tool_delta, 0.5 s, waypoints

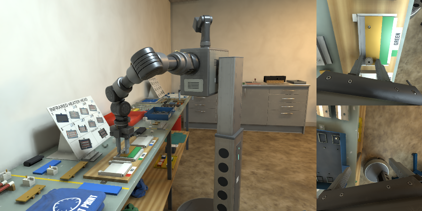R 245 314 1971, 0 100 0, 99 0 13, 110. L -180 405 1005, 0 100 0, 90 0 -44, 36. Base. Camera 461, 0 18 98, 100 2 0

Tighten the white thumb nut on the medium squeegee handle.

R500500500 L499500500500500396493 B500500500
